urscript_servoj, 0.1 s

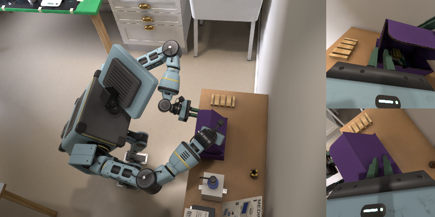R joints 141 18 -90 66 -67 67 -20, 667 -6 174, 22 54 -82, 93 -37 0, 16. L joints 144 32 -113 132 -160 91 110, 572 114 121, 96 0 -27, 0 -100 -1, 16. Torso joints 264. Base. Camera 703 -642 1615, -20 45 -87, 97 19 -13
servoj([2.4564, 0.3149, -1.5661, 1.1556, -1.1696, 1.1645, -0.3558]) # right
rq_move(218) # right
servoj([2.5051, 0.5541, -1.9700, 2.2995, -2.8007, 1.5880, 1.9215]) # left
rq_move(218) # left
set_torso([0.264])
set_base([0.000, 0.000, 0.0000])

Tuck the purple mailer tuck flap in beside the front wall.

servoj([2.4568, 0.3156, -1.5661, 1.1573, -1.1697, 1.1644, -0.3549]) # right
servoj([2.5455, 0.4878, -1.8772, 2.3523, -2.6302, 1.6529, 1.9141]) # left
